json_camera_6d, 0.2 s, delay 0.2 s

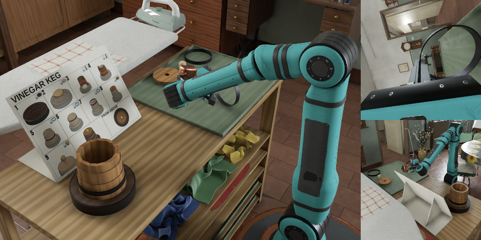R 168 -168 1542, 80 -36 48, 0 80 60, 3. Camera 938, 0 -80 -60
{"arm": {"position": [0.168, -0.168, 1.542], "rotation": [0.599, 0.482, -0.639, -0.002, 0.799, 0.601], "gripper": 0.003}}

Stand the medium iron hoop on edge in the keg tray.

{"arm": {"position": [0.168, -0.162, 1.548], "rotation": [0.599, 0.482, -0.639, -0.001, 0.799, 0.602], "gripper": 0.000}}
